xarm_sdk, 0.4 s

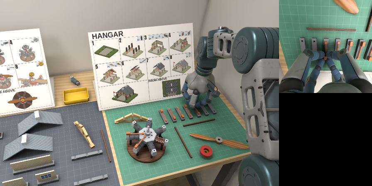R 679 -87 27, 0 0 -100, 54 84 0, 14, tips 0 -16 158, 16 0 157, 0 16 158, -17 0 158. Base. Camera 48 234 688, 72 -11 -68, -10 -99 5
arm.set_servo_cartesian([679.3, -86.8, 27.3, -179.9, -0.1, 147.6])
arm.set_gripper_position(73)
arm.move_thumb(0.0, -16.3, 157.9)
arm.move_index(15.8, 0.0, 157.0)
arm.move_middle(0.0, 16.4, 157.9)
arm.move_ring(-16.8, 0.0, 158.3)
base.move(0.0, 0.0, 0.0)

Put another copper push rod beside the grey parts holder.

arm.set_servo_cartesian([672.4, -74.6, 47.4, -179.9, -0.1, 150.6])
arm.set_gripper_position(127)
arm.move_thumb(0.0, -21.4, 157.8)
arm.move_index(21.1, 0.0, 157.9)
arm.move_middle(0.0, 21.4, 157.9)
arm.move_ring(-21.6, 0.0, 158.2)
